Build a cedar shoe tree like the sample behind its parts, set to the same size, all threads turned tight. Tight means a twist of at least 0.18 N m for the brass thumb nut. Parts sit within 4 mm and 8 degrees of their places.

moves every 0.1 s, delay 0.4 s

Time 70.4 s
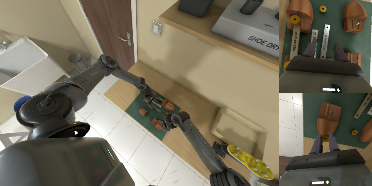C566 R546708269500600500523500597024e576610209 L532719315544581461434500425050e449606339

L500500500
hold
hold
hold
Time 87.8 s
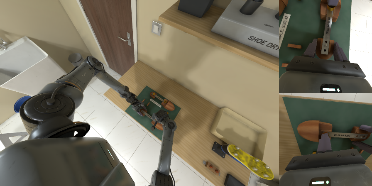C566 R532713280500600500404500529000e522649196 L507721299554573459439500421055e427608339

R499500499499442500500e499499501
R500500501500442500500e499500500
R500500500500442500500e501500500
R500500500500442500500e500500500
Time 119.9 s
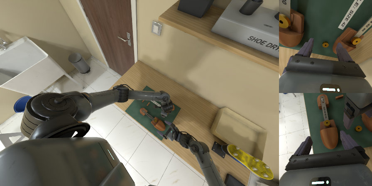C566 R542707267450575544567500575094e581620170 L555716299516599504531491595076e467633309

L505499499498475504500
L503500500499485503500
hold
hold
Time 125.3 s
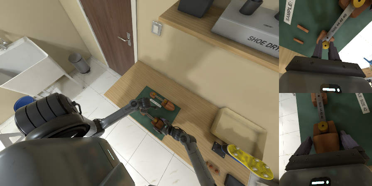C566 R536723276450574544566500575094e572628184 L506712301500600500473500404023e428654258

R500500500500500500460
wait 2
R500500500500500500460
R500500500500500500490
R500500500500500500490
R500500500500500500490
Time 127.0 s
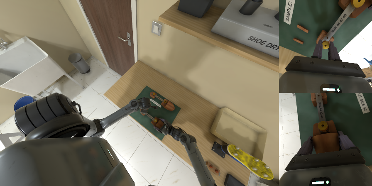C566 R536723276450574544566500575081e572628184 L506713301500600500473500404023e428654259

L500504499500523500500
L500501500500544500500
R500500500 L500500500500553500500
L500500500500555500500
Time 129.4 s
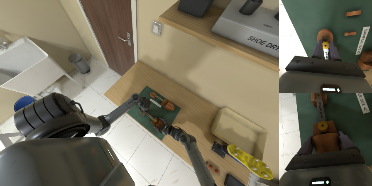C566 R541721279450574544567500575081e576626186 L512714305500600500593500537023e441652268

L501500500500554500500e500500500
L501500500500551500500e499500500
L500500500500532500500
hold
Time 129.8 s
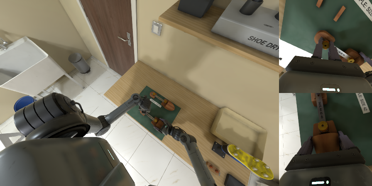C566 R541721279450574544567500575081e576626186 L512714305500600500593500464023e441652268

hold
L500500500500500500511
hold
hold
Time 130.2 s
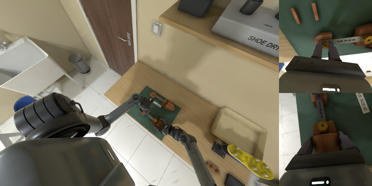C566 R541721279450574545567500575081e576626186 L512714304500600500548500412023e441652268

hold
hold
hold
L500500500500497500500
L500500500500477500500
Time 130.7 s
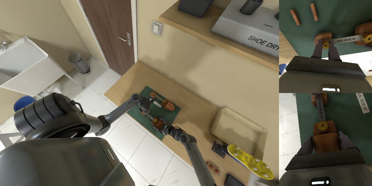C566 R536723276450574544566500575081e573628184 L506716301500600500549500413030e436654264

L500499499500456500500
L500499499500447500500
L500500500500445500500
L500500501500445500500
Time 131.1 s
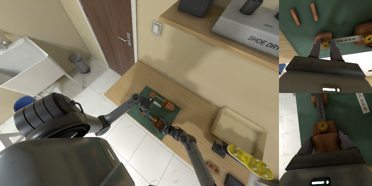C566 R536723276450574544566500575081e573628184 L507716301500600500551500414034e436654264

L500500500500446500500
L500500500501446500500
L499500500501446500500
L500500500500446500500
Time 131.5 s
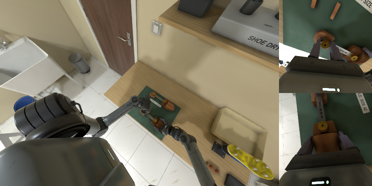C566 R541721279450574545567500574081e576626186 L512714304500600500596500471034e437652265

L500500500500446500500
L500500500500446500500
L500500500500445500500
L500500500500445500500
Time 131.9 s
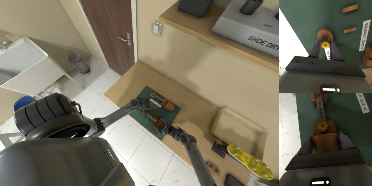C566 R536723276450574544566500575081e573628184 L506716301500600500584500554034e428654260

L500500500501446500500
L500500500500446500500
L500500501500446500500
L500500500500445500500
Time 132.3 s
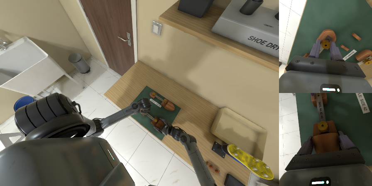C566 R536723276450574544566500575081e573628184 L507716301500600500515500599034e427654260

L500500501500445500500
L500500500500446500500
L500500500500446501500
L500500500500446501500
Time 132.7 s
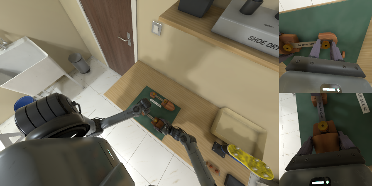C566 R536723276450574544566500575081e573628184 L506716301500600500437500577034e426654261

L501499501500446500500
L500500500500445500500e514500506
L500500499500445500500
L500500500500446500500e509500505
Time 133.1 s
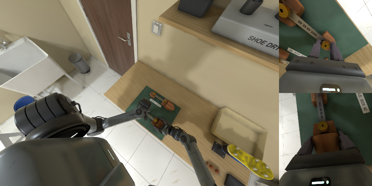C566 R536723276450574544566500575081e573628184 L506716301500600500400500504034e428654263

L500500501500450500500e504500504
L500500500500469501500
L500500500
L499500501500499500500
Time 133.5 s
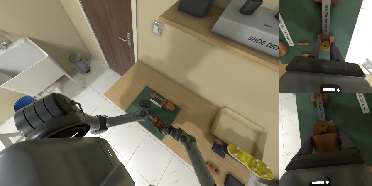C566 R536723276450574544566500575081e572628184 L507716301500600500439500421034e434654266

hold
hold
L501500500500500500483
hold
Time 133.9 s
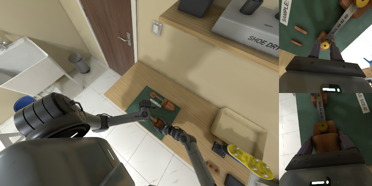C566 R536723276450574544566500575081e573628184 L507716301500600500473500404034e435654267

hold
hold
hold
hold
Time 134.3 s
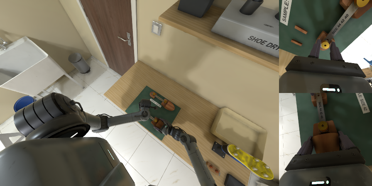C566 R536723276450574544566500575081e573628184 L507716301500600500473500404034e435654267

L500500500500504500500
L500500500500524500500
L500501500500544500500
L499501500500553500500
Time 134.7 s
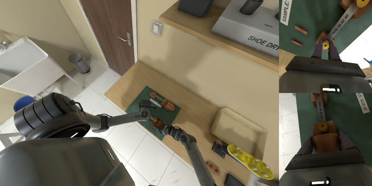C566 R536723276450574544566500575081e573628184 L507716301500600500473500404024e435654267

L499501500500555500500
L500501500500555500500
L500501500500555500500
L500501500500555500500
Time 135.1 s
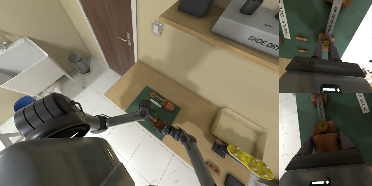C566 R541721279450574545567500574081e576626186 L512714304500600500425500434024e436652269

L500501500500555500500
L500501500500555500500
L500501500500554500500
L500501500500554500500
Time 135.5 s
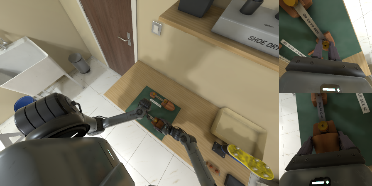C566 R541721279450574545567500574081e576626186 L512714304500600500401500513024e433652267

L500501500500555500500
L501501500500555500500
L501501500500555500500
L501501500500555500500
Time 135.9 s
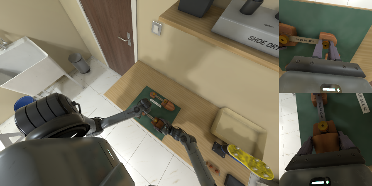C566 R536723276450574544566500575081e573628184 L506716301500600500434500575024e426654261

L501501499500555500500
L500501499500555500500
L500501499499554500500
L500501499499554500500
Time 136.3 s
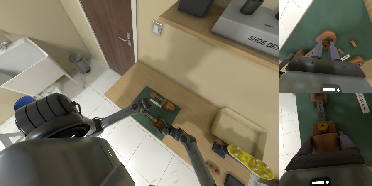C566 R536723276450574544566500575081e573628184 L506716301500600500513500599024e426654260

L500501499500555500500
L500501499500555500500
L500501499500554500500
L500501499500554500500
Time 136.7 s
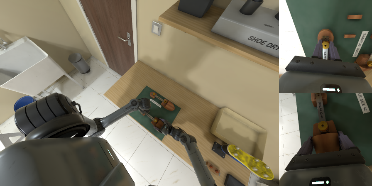C566 R536723276450574544566500575081e573628184 L506716301500600500583500556024e428654260

L500501499500554500500
L500501499500555500500
L500501499500551500500e505499504
L500501500500531500500
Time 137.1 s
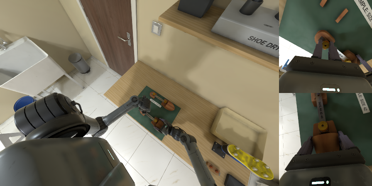C566 R536723276450575544566500575081e573628184 L507716301500600500597500475024e432654262

L499501500500510500500
hold
hold
L499501500500499500511
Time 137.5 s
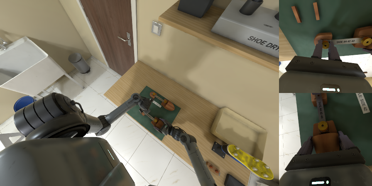C566 R536723276450575544566500575081e573628184 L507716301500600500552500415024e436654264

hold
hold
hold
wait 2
L501499500500487500500
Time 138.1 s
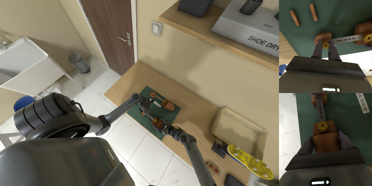C566 R536723276450575544566500575081e572628184 L507716301501600500548500412024e436654264

L501499500500465500500
L500499499500450500500
L499500500500445500500
L500500500500445500500
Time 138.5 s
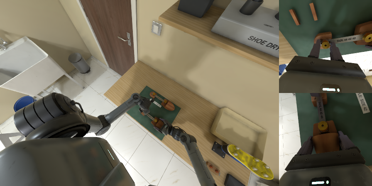C566 R536723276450575544566500575081e573628184 L506716301500600500551500414035e436654265

L500500500500446500500
L500500500500446500500
L500500501500445500500
L501500500500446500500
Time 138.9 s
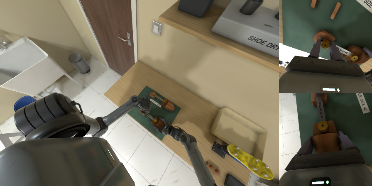C566 R541721279450575544567500575081e576626186 L512714304500600500596500472035e437652266

L501499500500446500500
L500500500500446500500
L499500500500446501500
L500500500500445501500
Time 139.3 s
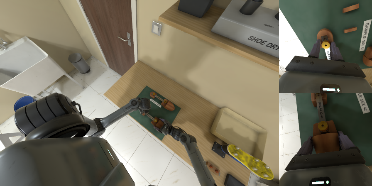C566 R536723276450575544566500575081e573628184 L506716301500600500584500554035e429654260

L501500500501445500500
L500500500501446500500
L500500501500446500500
L500500501500446500500
